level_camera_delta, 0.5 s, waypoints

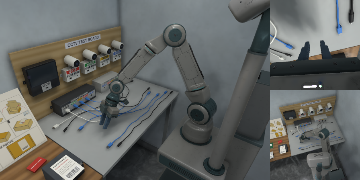R -146 642 727, -33 92 -24, 60 1 -80, 28. Base. Camera 717, 1 51 86, 100 -3 0

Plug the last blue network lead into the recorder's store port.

R543507439502465498500 B500500500
